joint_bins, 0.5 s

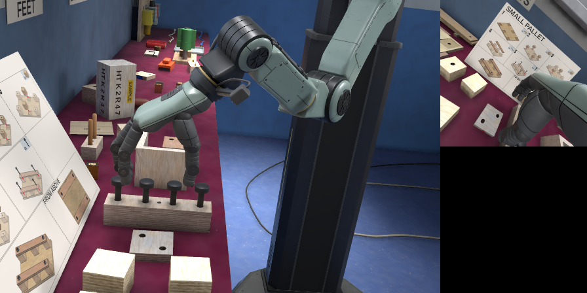R joints 42 33 86 -26 -92 39, 526 -501 139, -1 1 -100, 3 -100 -1, 85, tips 19 4 149, 27 108 150, 6 108 150, -17 109 145. Torso joints 646. Base. Camera 1261 -464 478, -93 8 -35, 4 99 11

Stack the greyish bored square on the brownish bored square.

125 123 90 125 165 150 188 128 128 128 128 128 128 128 128 128 128 128 128 128 128 128 128
